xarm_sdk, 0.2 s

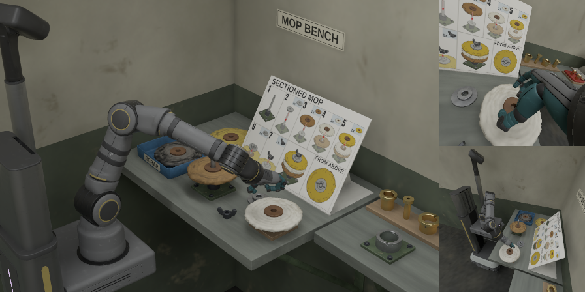R 447 -263 107, 21 38 -90, 87 -49 -1, 37, tips 13 5 95, 13 73 96, 5 36 62. Base. Camera -678 -1549 1180, 53 70 -48, 79 -61 -2
arm.set_servo_cartesian([446.8, -263.1, 106.5, -179.6, -25.6, 60.4])
arm.set_gripper_position(394)
arm.move_thumb(12.9, 4.9, 95.5)
arm.move_index(12.5, 73.3, 96.2)
arm.move_middle(5.2, 36.3, 62.2)
base.move(0.0, 0.0, 0.0)

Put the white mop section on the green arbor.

arm.set_servo_cartesian([450.5, -282.6, 79.3, -180.0, -25.8, 60.3])
arm.set_gripper_position(395)
arm.move_thumb(12.8, 5.2, 95.5)
arm.move_middle(5.2, 36.3, 61.8)
base.move(0.0, 0.1, 0.0)
